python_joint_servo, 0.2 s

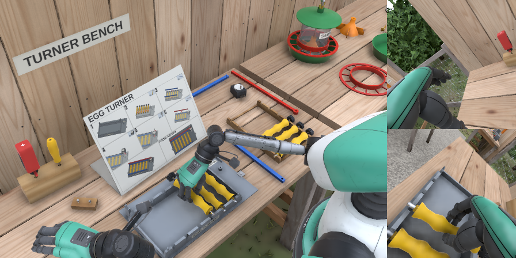R joints 29 33 -31 94 67 -75 -45, 472 -125 62, 1 -1 -100, 30 96 0, 17, tips 14 30 125, 24 62 125, 6 62 125, -10 42 56, -22 42 51. L joints 102 78 -97 124 -143 61 -109, 537 303 321, 42 8 -90, -89 -15 -43, 96, tips 15 12 123, 21 -106 124, 4 -106 125, -13 -107 122, -28 -104 102. Torso joints 355. Base. Camera 81 558 1123, 36 -62 -70, -86 -51 1
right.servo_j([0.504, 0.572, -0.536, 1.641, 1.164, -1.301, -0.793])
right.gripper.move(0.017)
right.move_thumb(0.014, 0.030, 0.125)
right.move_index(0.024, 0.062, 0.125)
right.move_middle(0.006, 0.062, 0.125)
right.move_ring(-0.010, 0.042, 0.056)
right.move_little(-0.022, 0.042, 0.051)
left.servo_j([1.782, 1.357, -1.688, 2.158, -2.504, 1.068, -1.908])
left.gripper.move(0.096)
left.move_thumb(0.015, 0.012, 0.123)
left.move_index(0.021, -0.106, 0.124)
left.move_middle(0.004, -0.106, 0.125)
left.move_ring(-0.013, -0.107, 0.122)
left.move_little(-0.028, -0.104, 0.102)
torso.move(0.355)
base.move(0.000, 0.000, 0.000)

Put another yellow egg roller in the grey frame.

right.servo_j([0.481, 0.565, -0.544, 1.627, 1.147, -1.267, -0.799])
right.gripper.move(0.003)
right.move_thumb(0.018, 0.058, 0.114)
right.move_index(0.022, 0.049, 0.121)
right.move_middle(0.006, 0.050, 0.119)
right.move_ring(-0.010, 0.041, 0.057)
right.move_little(-0.021, 0.042, 0.051)
